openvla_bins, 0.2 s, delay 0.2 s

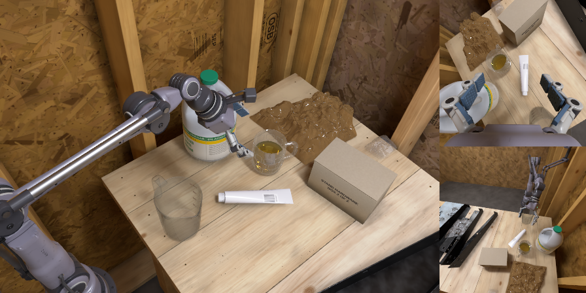R 67 -29 960, 58 38 73, 5 87 -49, 106. Camera 983, 1 -63 -77

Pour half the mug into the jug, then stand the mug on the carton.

141 129 151 123 121 103 255
